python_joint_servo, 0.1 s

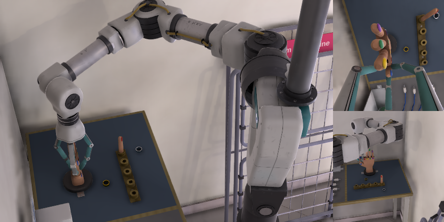R joints 84 39 -98 85 -93 77 67, 552 -137 135, 1 3 -100, -94 35 1, 12, tips 0 -13 199, 11 7 198, -10 6 199. Torso joints 454. Base. Camera 201 904 1357, 5 -73 -68, -100 -7 0
arm.servo_j([1.458, 0.681, -1.702, 1.488, -1.632, 1.335, 1.171])
arm.gripper.move(0.012)
arm.move_thumb(0.000, -0.013, 0.199)
arm.move_index(0.011, 0.007, 0.198)
arm.move_middle(-0.010, 0.006, 0.199)
torso.move(0.454)
base.move(0.000, 0.000, 0.000)

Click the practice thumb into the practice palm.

arm.servo_j([1.454, 0.680, -1.704, 1.483, -1.631, 1.336, 1.166])
arm.gripper.move(0.000)
arm.move_thumb(0.000, -0.002, 0.196)
arm.move_index(-0.002, 0.000, 0.194)
arm.move_middle(0.002, -0.003, 0.195)
